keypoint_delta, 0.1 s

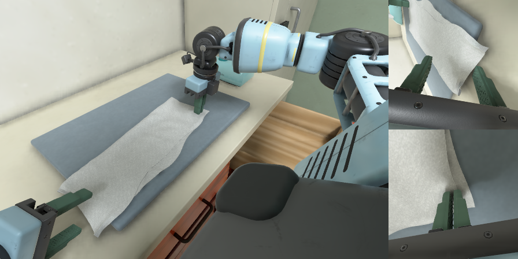R 14 374 552, -12 99 4, 60 4 80, 4. L -201 338 181, 25 55 80, -35 82 -45, 64. Head -52 40. Camera 1299, 0 64 77, 100 0 0

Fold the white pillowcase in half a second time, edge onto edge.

R500503501498500495504500503 L493509491509488514502480504
